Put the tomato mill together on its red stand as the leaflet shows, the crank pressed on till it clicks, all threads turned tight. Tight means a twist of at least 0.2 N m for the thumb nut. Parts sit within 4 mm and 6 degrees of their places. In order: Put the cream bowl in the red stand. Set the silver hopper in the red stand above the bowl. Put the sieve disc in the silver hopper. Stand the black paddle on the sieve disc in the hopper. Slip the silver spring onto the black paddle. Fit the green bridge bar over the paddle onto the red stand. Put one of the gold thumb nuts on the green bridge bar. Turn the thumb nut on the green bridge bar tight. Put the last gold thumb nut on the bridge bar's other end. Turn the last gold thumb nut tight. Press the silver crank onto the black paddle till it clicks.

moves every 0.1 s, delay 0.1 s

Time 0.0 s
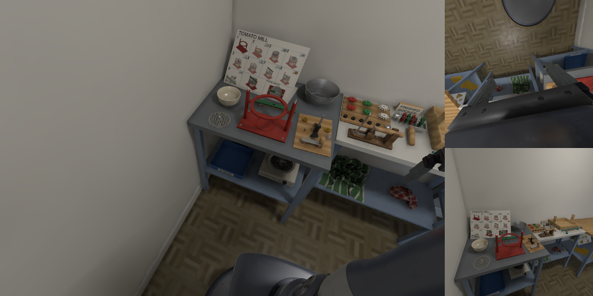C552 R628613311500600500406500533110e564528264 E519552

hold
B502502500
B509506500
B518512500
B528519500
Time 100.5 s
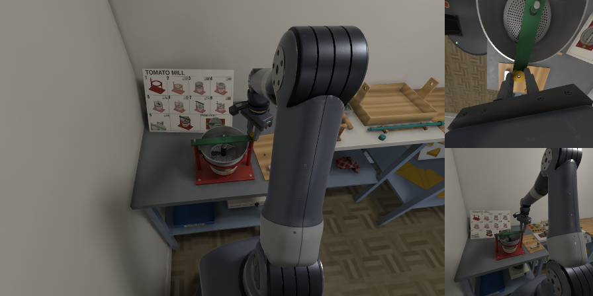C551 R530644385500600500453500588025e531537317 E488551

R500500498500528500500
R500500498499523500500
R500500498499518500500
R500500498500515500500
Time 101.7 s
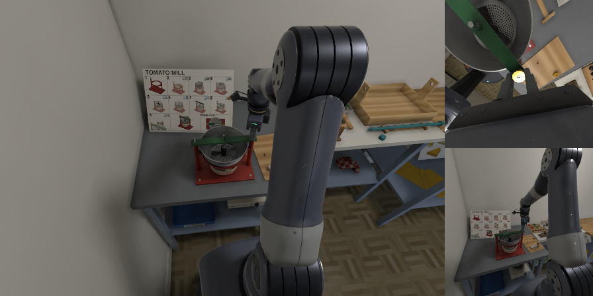C551 R530644385500600500531500595025e531537316 E488551

R501500498499515500500
R501500498500515500500
R500499498500516500500
R500500498500516500500
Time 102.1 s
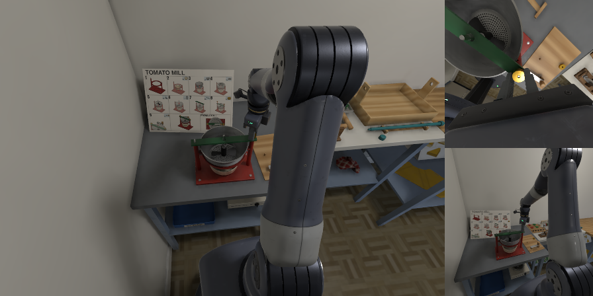C551 R530644385500600500551500586024e531537317 E488551

R500500498500515500500
R500500498499512500500
R500499499500499500500
hold
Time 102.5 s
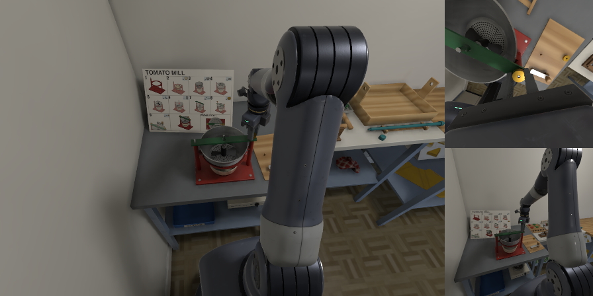C551 R530644385500600500561500579024e531537317 E488551

hold
hold
hold
R500499499500499500518
hold
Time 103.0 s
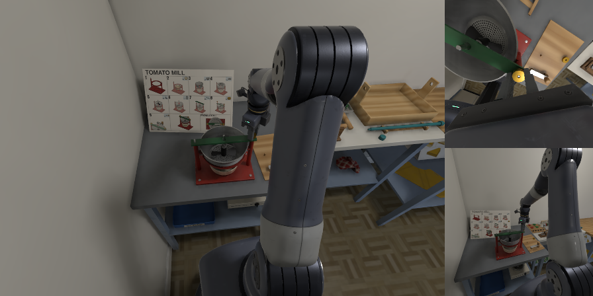C551 R530644385500600500560500580025e531537317 E488551

hold
hold
hold
hold
R501491499
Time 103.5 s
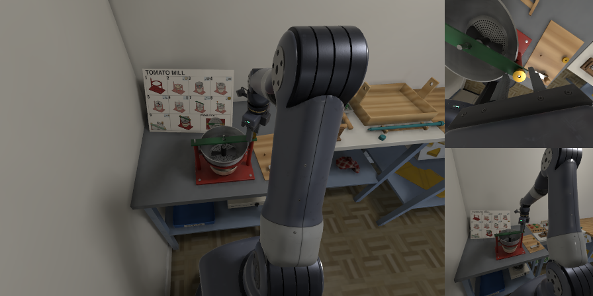C551 R530644385500600500559500581042e531537317 E488551

R502482500500499500500
R510480505501492500500
R520485511500483500500
R529498517500471500500
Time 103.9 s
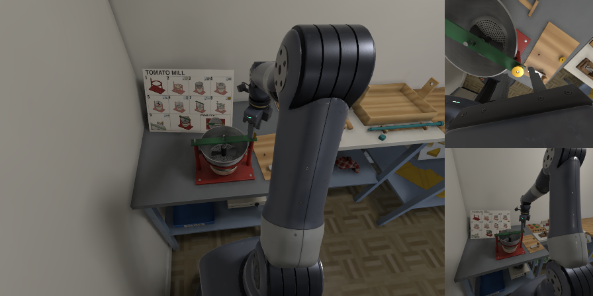C551 R533637387500600501552499586042e533536315 E488551

R535512521500460500500
R535520520500454500500
R532521518500451500500
R529521516500450500500
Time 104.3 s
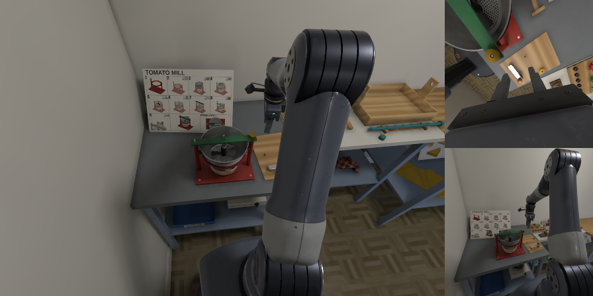C551 R547643395500600500494500600042e539542325 E488551

R528522516501450499500
R526522515501451499500
R525523514500450500500
R526526514500449500500
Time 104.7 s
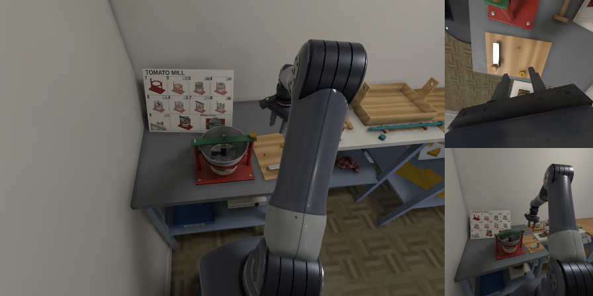C551 R559652402500600500427500569042e545551334 E488551

R525528514501450500500
R524532513501450499500
R523537513501451499500
R518540510501459500500
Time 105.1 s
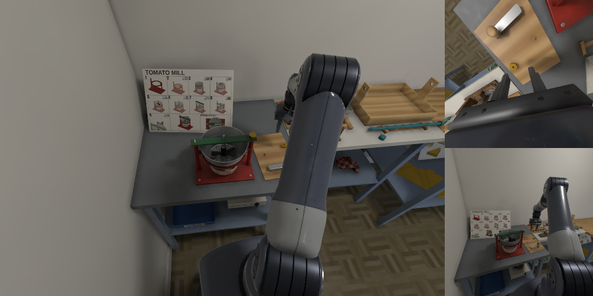C551 R570666409500600500400500500042e552562343 E488551

R513540507501468500500
R507533503500481499500
R502521501
R500510499501499500500
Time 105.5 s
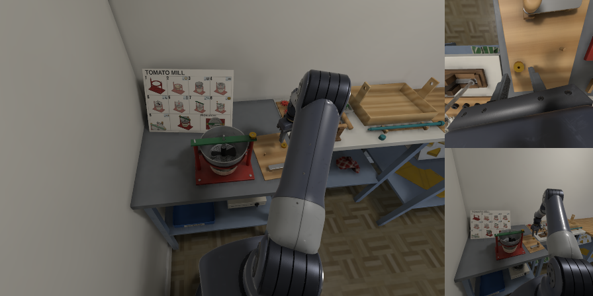C551 R575682411500600500408500462042e555572348 E488551

hold
R500499499
hold
hold
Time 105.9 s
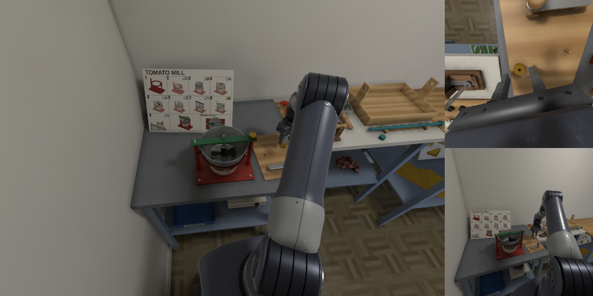C551 R575683412500600501408500461042e555573348 E488551

hold
R499499499
R499498498
hold
R500499499
hold
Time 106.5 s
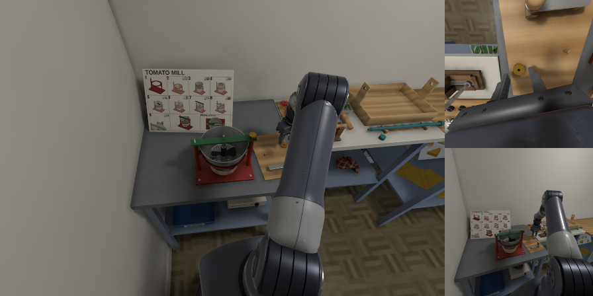C551 R575683411500600501408500461042e555572348 E488551

hold
R500507498500494500500
R500515497499488500500
R500517498499489500500
R500513499500494500500
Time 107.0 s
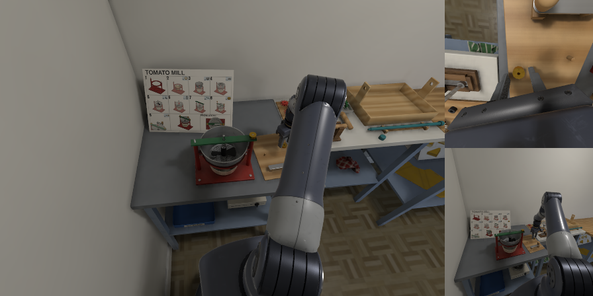C551 R575688411500600500413500450042e556576350 E488551

R500507499
hold
hold
R499499499500500500460
R499499499500500500460
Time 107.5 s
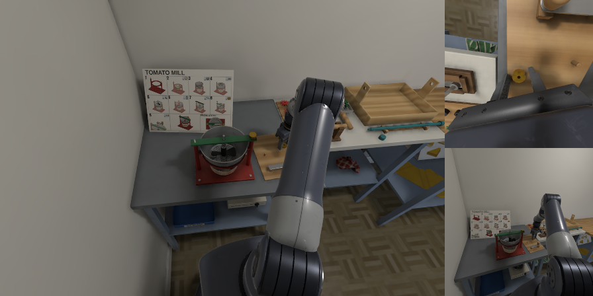C551 R575690411500600500414500449042e556577351 E488551

R500499499500500500460
R500499499500500500467
R500499499
hold
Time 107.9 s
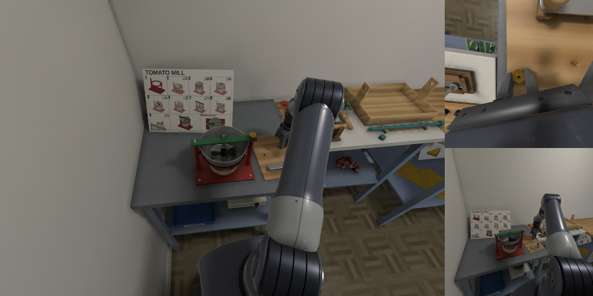C551 R575690411500600500414500449025e556577351 E488551

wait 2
R500490499
R499479499501499500500
R495465498501495500500
R490456495500490500500
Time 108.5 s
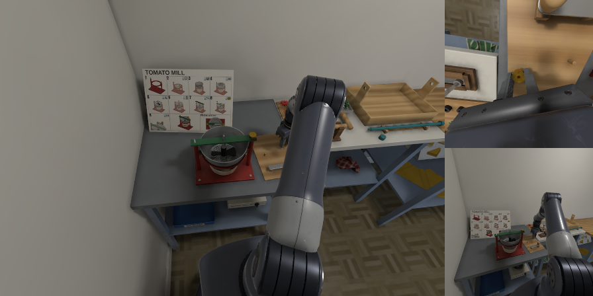C551 R574685411500600500415500447025e554571348 E488551

R483451493499483499500
R477452491499477500500
R470454490500473500500
R465457488500470500500
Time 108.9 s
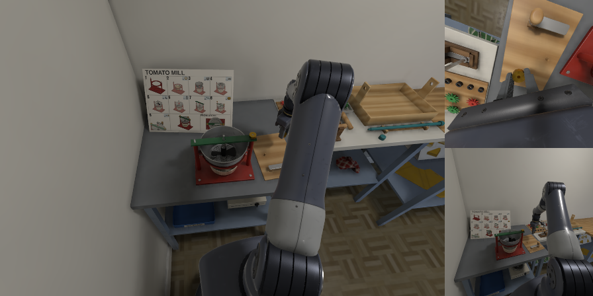C551 R566664408500600500433500426025e547557339 E488551

R461461486499467500500
R460465486499466500500
R457467485500464500500
R456470484500463500500
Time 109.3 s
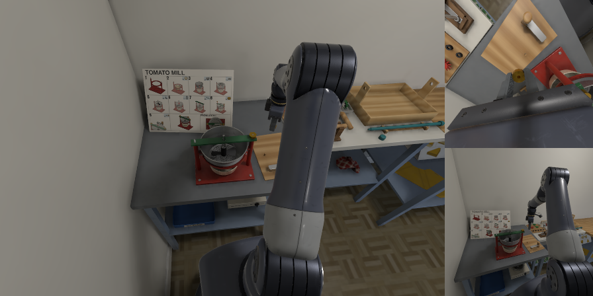C551 R549648403501600500478500402025e538546329 E488551

R454473484499462500500
R453475484499462500500
R453477483500462500500
R452478483500462501500
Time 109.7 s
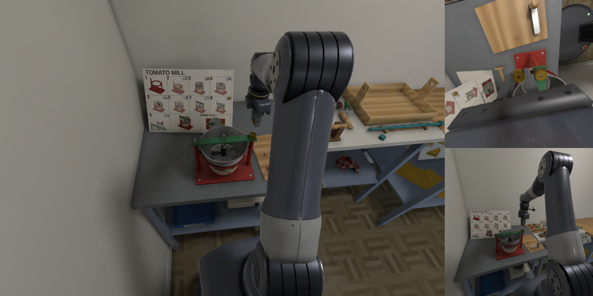C551 R528636396502600500535499406025e529539320 E488551

R452479483499463500500
R450480483499464500500
R450482483500466500500
R450484483500468501500
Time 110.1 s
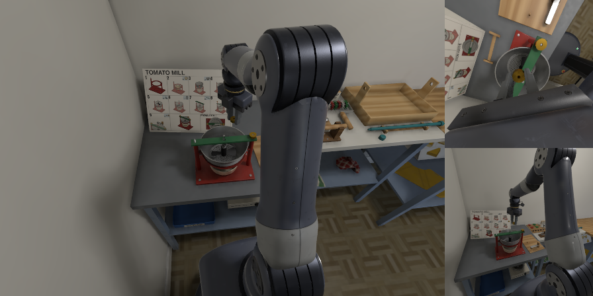C551 R507628389502600500579499438025e521535313 E488551

R449488482500471501500
R449494482500474500500
R455505484500478500500
R464516487500484501500
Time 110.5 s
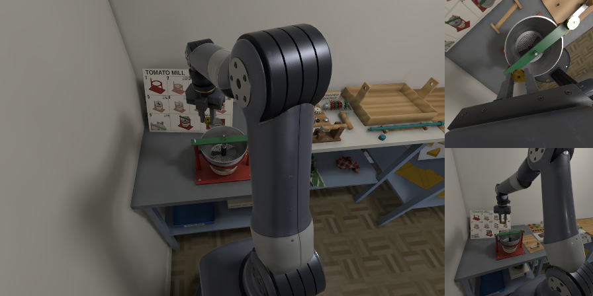C551 R484624382502600502597498477025e514535310 E488551

R479520493500492501500
R493518497
R500511499
hold
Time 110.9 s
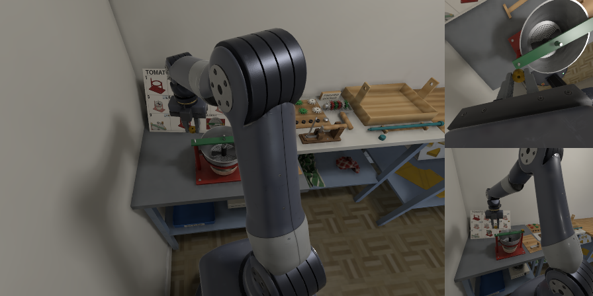C551 R477632379502600501599499488025e511537312 E488551

R501499499500500500500
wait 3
R502499500
R503499500
R502499500
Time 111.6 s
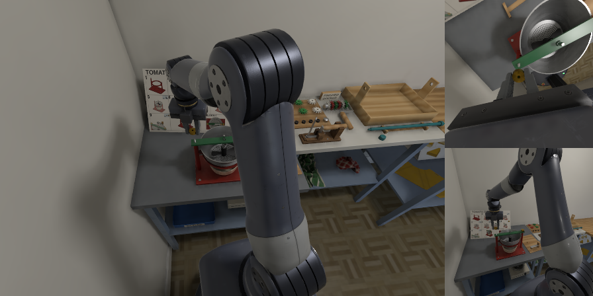C551 R477632379502600501599499488025e511537312 E488551

hold
hold
R501505500
R501512500
